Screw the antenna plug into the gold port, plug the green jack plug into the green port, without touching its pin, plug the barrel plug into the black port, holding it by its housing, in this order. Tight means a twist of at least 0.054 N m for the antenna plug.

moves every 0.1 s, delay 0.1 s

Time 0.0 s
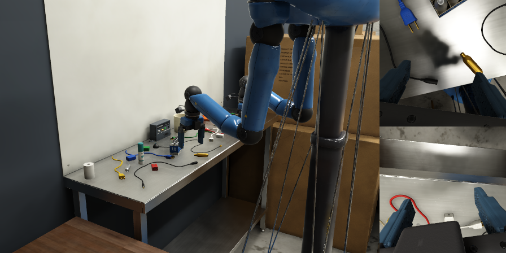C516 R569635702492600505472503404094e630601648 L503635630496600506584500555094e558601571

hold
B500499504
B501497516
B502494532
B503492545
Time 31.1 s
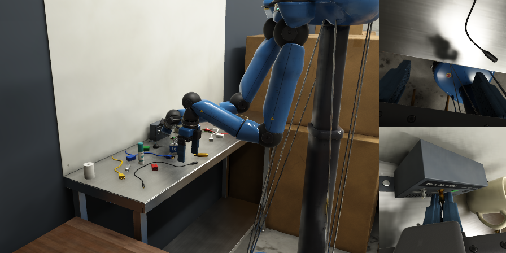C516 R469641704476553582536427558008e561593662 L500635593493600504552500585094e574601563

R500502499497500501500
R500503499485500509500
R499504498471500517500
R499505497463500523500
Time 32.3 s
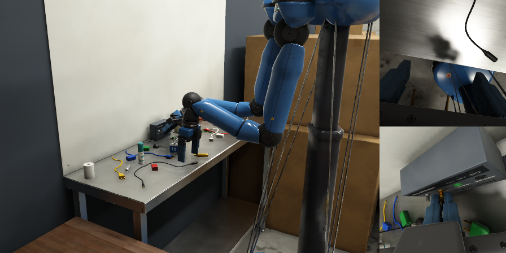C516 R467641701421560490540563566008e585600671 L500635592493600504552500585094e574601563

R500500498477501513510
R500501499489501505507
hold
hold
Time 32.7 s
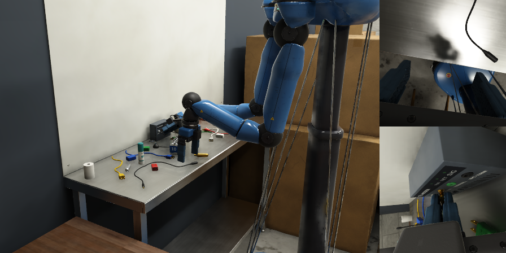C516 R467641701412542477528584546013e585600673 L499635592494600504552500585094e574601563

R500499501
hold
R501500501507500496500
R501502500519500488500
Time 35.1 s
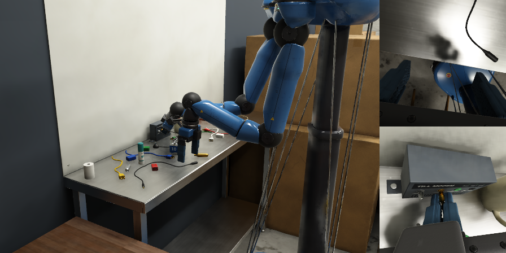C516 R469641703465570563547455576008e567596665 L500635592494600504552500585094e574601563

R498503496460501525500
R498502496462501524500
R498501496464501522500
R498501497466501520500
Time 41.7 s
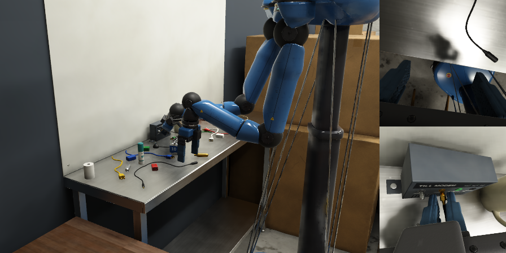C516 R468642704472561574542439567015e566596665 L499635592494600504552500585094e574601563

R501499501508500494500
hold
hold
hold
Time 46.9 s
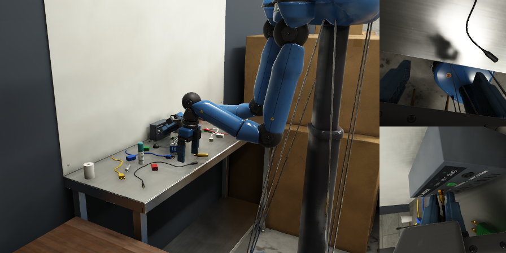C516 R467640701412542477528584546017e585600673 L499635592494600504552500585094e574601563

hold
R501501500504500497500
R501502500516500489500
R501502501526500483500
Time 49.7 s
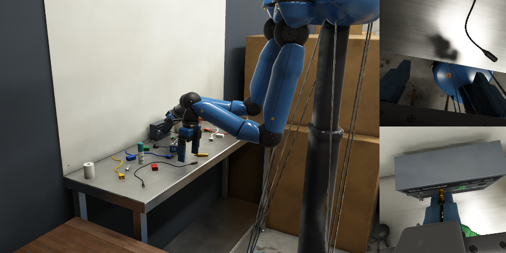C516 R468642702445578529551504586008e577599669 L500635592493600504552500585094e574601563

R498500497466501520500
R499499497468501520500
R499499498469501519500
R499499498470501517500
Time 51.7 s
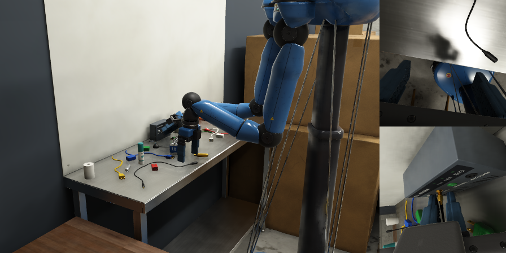C516 R467641701418555485537572559015e585600672 L499635592494600504552500585094e574601563

R501501503532500481500
R501501504533500479500
R502501504535500478500
R502500504537500477500
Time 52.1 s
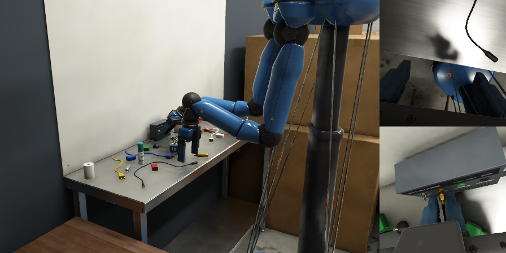C516 R467642702438576519551522583015e582600670 L499635592494600504552500585094e574601563

R503500504539500475500
R502499504541500474500
R502498503540500475500
R502498502536500478486
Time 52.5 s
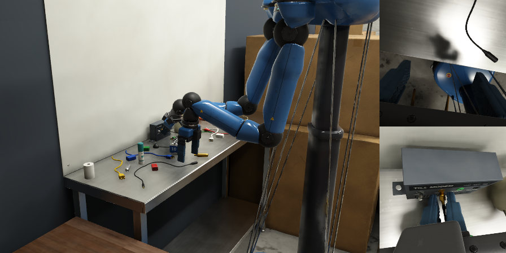C516 R468642704466569564546453575015e570597666 L499635592494600504552500585094e574601563

R501498501523500486500
R501498501508500494500
hold
R501500501500500500500
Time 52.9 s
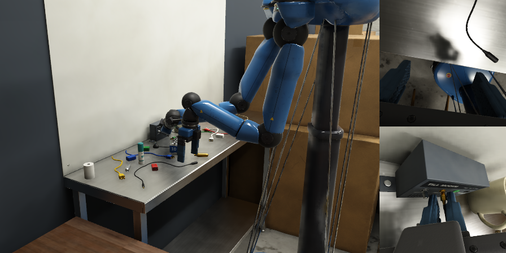C516 R469641704477553581535427558011e561593662 L499635592494600504552500585094e574601563

hold
R500501499499500501500
R499502499488500507500
R499503498474500515500
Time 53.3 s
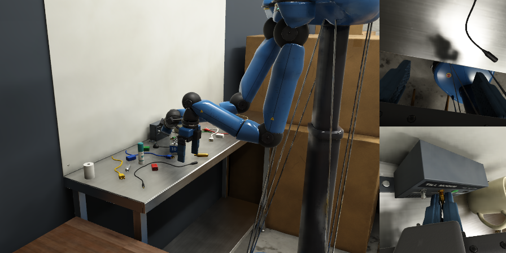C516 R469641704476555580537429560008e561594662 L499635592494600504552500585094e574601563

R498504497464500522500
R498504497460500525500
R498503496460501525500
R498502496462501524500
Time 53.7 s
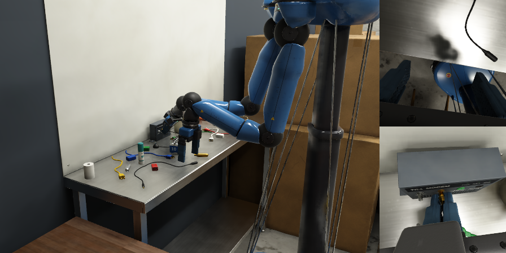C516 R468642703452577541551487585008e573598668 L500635592493600504552500585094e574601563

R498501496463501522500
R498500497466501520500
R499500497468501519500
R499500497469501519500
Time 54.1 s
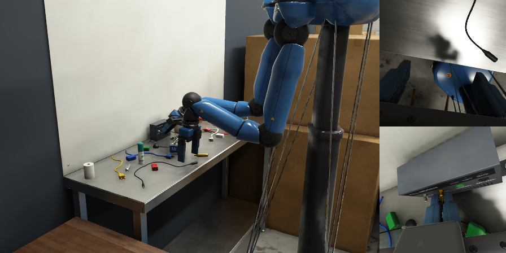C516 R467641701426568500545549575008e583600671 L500635592493600504552500585094e574601563

R499499498470501518500
R499499499475501514510
R500500500487501506507
hold
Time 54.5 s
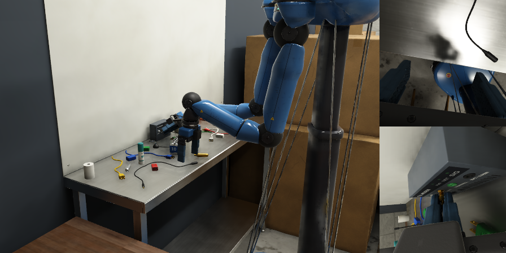C516 R467640701412542477528584547008e585600673 L499635592494600504552500585094e574601563

R500501500500501499500
R500500500505501497500
R501501501516500490500
R501502501525500484500
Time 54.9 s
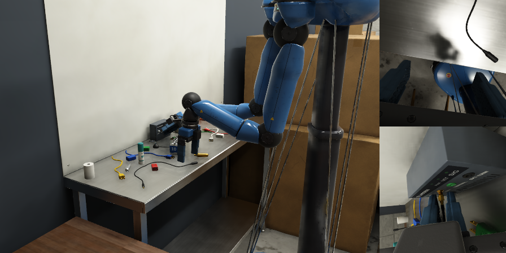C516 R467641701414547481532579552015e585600673 L499635592494600504552500585094e574601563

R501502501530500481500
R502502502532500480500
R502501504533500480500
R502501504535500478500
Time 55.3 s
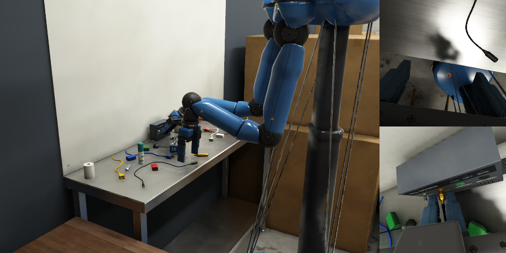C516 R467642701432573509549537579015e584600671 L499635592494600504552500585094e574601563

R502500504537500477500
R502500505539500475500
R502499505541501474500
R502498503540501475500
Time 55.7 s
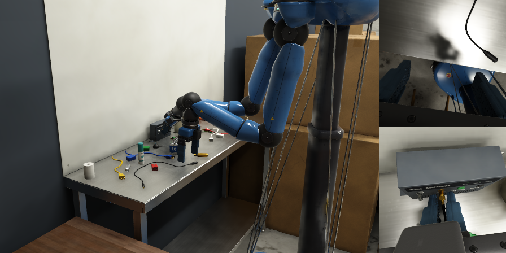C516 R468642703459574553550470581015e574598668 L499635592493600504552500585094e574601563

R502497502536500477486
R501497501523500485500
R501499500508500495500
hold
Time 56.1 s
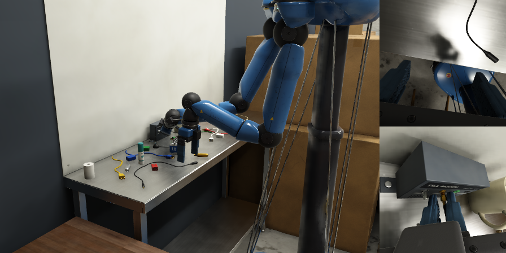C516 R468641704477553581536427558015e560593662 L499635592494600504552500585094e574601563

R501500501
hold
R500502500499500500500
R500503499488500507500
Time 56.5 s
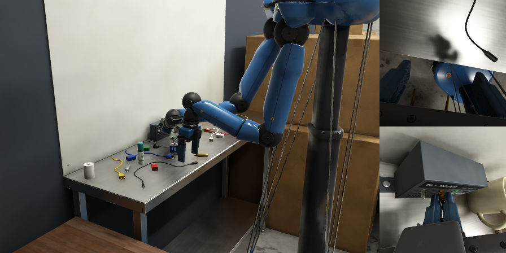C516 R469641704477553581536427558008e560593662 L500635592493600504552500585094e574601563

R499504498474500515500
R499505498464500522500
R498505497459500525500
R498504497460500525500
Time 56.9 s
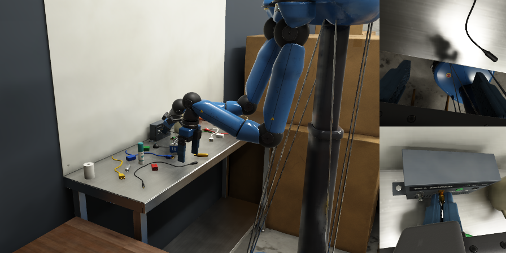C516 R468641703459574554550469581008e570597666 L500635592493600504552500585094e574601563

R498503497462501523500
R498502496463501522500
R498502496466501521500
R499501497468501519500
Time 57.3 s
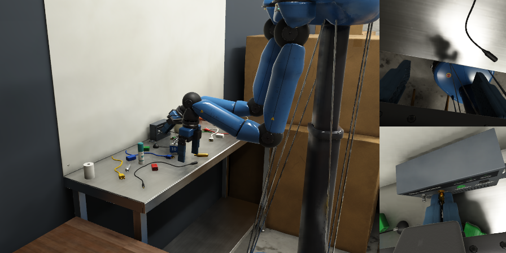C516 R467641702431572509548536580008e582600670 L500635592493600504552500585094e574601563

R499501497468501518500
R499500497469501517500
R499500498475501514510
R499501499487501507507
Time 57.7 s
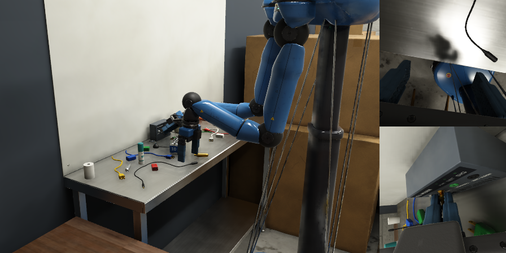C516 R467640701414547480531580552008e585600672 L500635592493600504552500585094e574601563

hold
hold
hold
R500499501
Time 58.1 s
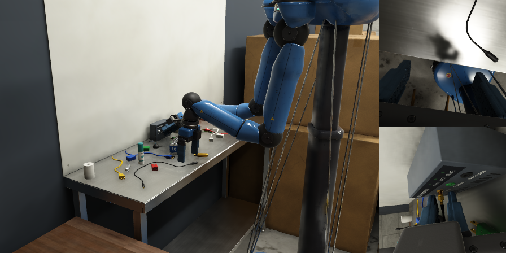C516 R466641700412542477529584546015e585600673 L499635592494600504552500585094e574601563

R501500501505500497500
R502501501516500490500
R502502500526500484500
R501502501530500481500
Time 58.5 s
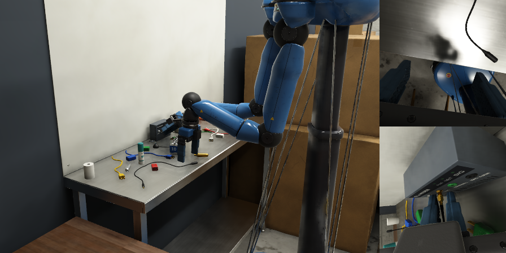C516 R467641701417554485537572559015e585600672 L499635592494600504552500585094e574601563

R501501503531500480500
R501501504533500479500
R502501504535500478500
R502500504537500477500
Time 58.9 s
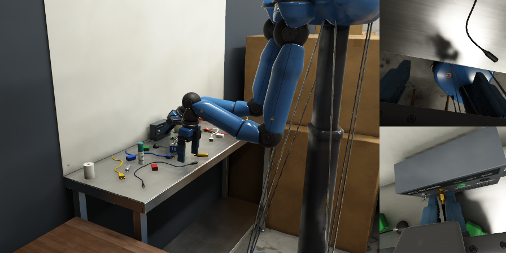C516 R467642702438576518551522583015e582600670 L499635592494600504552500585094e574601563

R502500504540500476500
R502499504542500474500
R502498503540500475500
R502497502535500478486
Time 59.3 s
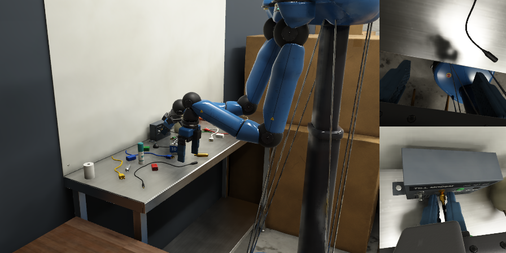C516 R468642704466568564546453575015e570597666 L499635592493600504552500585094e574601563

R501498501523500485500
R501499501
hold
R501502500498500500500
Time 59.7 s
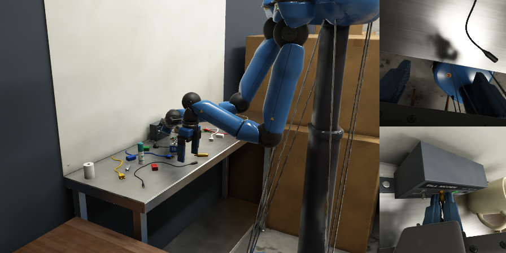C516 R468641704476553582536427558008e560593662 L499635592494600504552500585094e574601563

R500503499488500507500
R499504498474500516500
R499504497464500522500
R499504497459500525500
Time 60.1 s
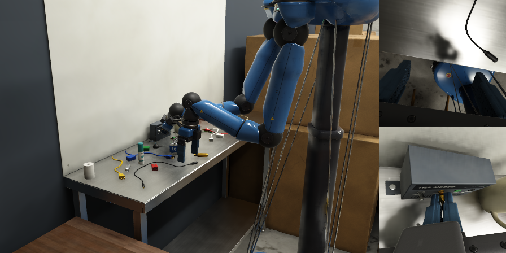C516 R468641704466568565546451574008e566596665 L499635592494600504552500585094e574601563

R498503496460501525500
R498502496462501523500
R498501496463501522500
R499501496465501521500
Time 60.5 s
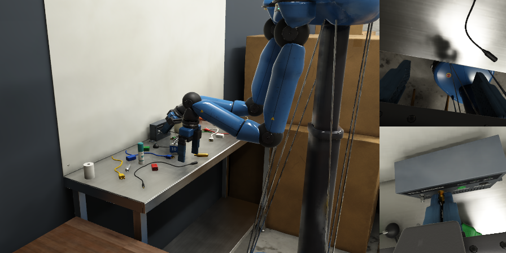C516 R467642702438576519551521584008e579600670 L500635592493600504552500585094e574601563

R499500497468501520500
R499500497469501518500
R499500497470501517500
R500499498475501514500
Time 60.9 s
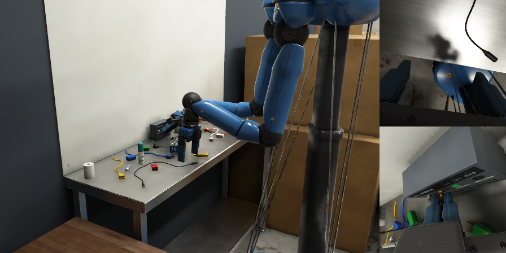C516 R467641701417554486536571560008e585600672 L500635592493600504552500585094e574601563

R500500499486501507500
hold
hold
hold
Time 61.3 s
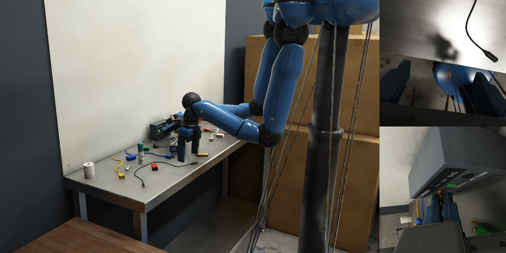C516 R466640701412543478529584547008e585600673 L499635592494600504552500585094e574601563

R500500500500500500500
hold
hold
hold
R500500500500500500510
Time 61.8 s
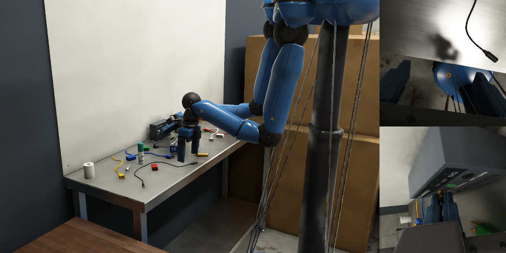C516 R466640701412543478529583547008e585600673 L499635592494600504552500585094e574601563

R500500500500500500507
hold
hold
hold
hold
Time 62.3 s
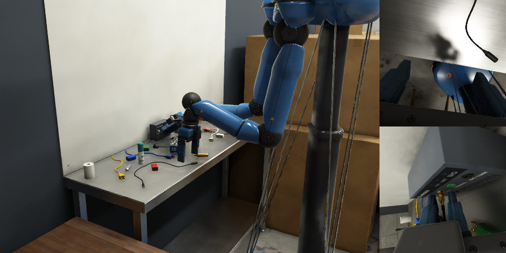C516 R466641701412543478529583547015e585600673 L499635592494600504552500585094e574601563

R500500500502500499500
R501501500513500492500
R502503500524500484500
R502502501529500481500
